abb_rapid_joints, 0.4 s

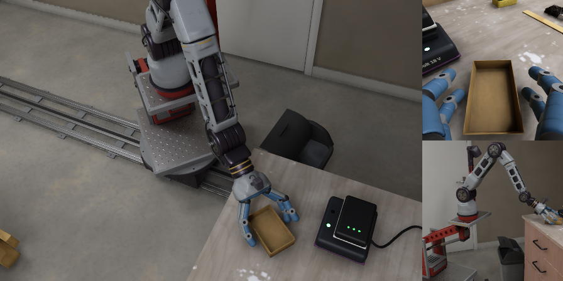R joints -4 35 119 -7 -29 94, 957 60 969, 81 11 -57, 14 -99 0, 107, tips 18 -62 147, 18 61 147, -18 55 149, -18 -55 148. Torso joints 424. Base. Camera 1299 -136 1837, -60 14 -79, 34 93 -9
MoveAbsJ [-3.7,34.6,118.8,-7.3,-28.7,93.7], vmax, fine, tool0;
g_MoveTo 107.4;
Set_thumb [18.4,-62.1,146.9];
Set_index [18.4,61.3,147.2];
Set_middle [-18.4,54.7,148.5];
Set_ring [-18.4,-54.6,148.5];
Set_torso [424.0];
Set_base [0.0,0.0,0.0];

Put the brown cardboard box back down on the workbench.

MoveAbsJ [-3.7,34.5,118.8,-7.3,-28.7,93.6], vmax, fine, tool0;
g_MoveTo 117.3;
Set_thumb [18.4,-66.8,145.9];
Set_index [18.4,66.1,146.1];
Set_middle [-18.4,65.6,146.6];
Set_ring [-18.4,-65.6,146.6];
Set_base [0.1,0.2,0.0];
